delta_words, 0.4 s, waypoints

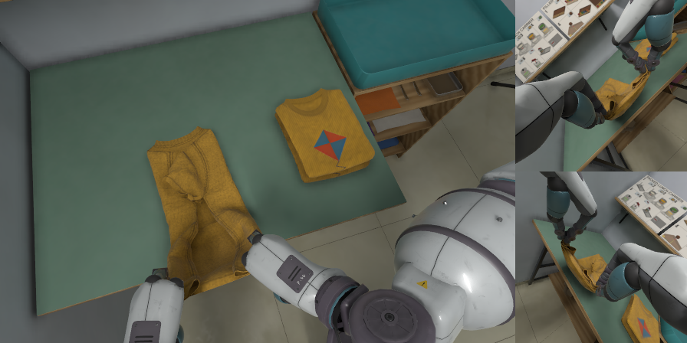R 23 551 56, -11 97 21, -75 -22 62, 0, tips 19 48 154, 25 64 155, 6 62 154. L -130 549 -4, -10 97 22, 2 22 -97, 0, tips 15 -51 153, 27 -65 155, 6 -63 155. Base. Camera 721, 2 93 38, 100 -2 0

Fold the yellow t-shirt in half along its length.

R right 15 down 41 near 36 tipnear 2 tipright 2t505530488i504479492m501493496 L right 15 down 40 near 36 tipaway 1 tipleft 1t509473490i502521492m501509495 B500500500
